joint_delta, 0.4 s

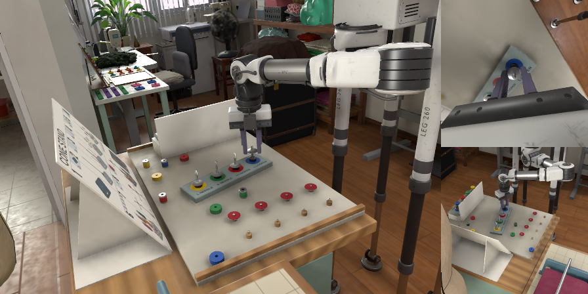R joints -58 102 87 136 80 84 46, 567 -65 65, -1 0 -100, -83 56 0, 27. Torso joints 628. Base. Camera 1040 666 501, -41 -80 -44, -86 50 -10

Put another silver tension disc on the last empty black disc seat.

R504488534504533485495514 B500500500
